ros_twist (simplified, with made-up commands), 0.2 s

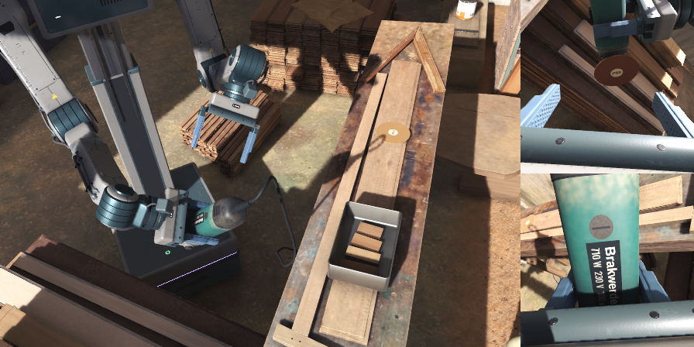R 711 56 951, 19 80 -57, 81 -46 -38, 59. L 571 137 1023, 40 -60 -69, -38 -80 47, 110. Camera 1357 -65 1746, -66 25 -71, 42 90 -8

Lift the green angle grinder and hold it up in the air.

right_twist: {linear: {x: 0.027, y: -0.014, z: -0.001}, angular: {x: 0.34, y: 0.82, z: -0.84}}
right_gripper: {position: 0.049}
left_twist: {linear: {x: 0.003, y: -0.023, z: -0.005}, angular: {x: -0.10, y: 0.12, z: 0.17}}
left_gripper: {position: 0.110}
